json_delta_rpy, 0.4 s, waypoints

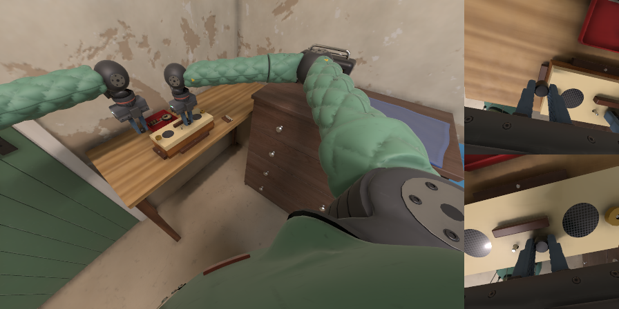R 764 -144 96, 0 0 -100, 38 -93 0, 21. L 747 51 139, 0 0 -100, 37 -93 0, 21. Base. Head -28 49. Camera 134 -38 554, 57 -31 -76, -48 -88 0

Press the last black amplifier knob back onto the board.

{"right": {"position": {"x": -1.0, "y": 0.1, "z": 3.9}, "rotation": {"roll": 0.3, "pitch": -0.2, "yaw": -0.2}, "grip": 0.00}, "left": {"position": {"x": -0.5, "y": 0.1, "z": -0.4}, "rotation": {"roll": -0.2, "pitch": -0.1, "yaw": -0.1}, "grip": 0.00}, "base": {"forward": 0.0, "left": -0.1, "turn_left": 0.0}, "head": {"pan": 0.8, "tilt": -0.3}}
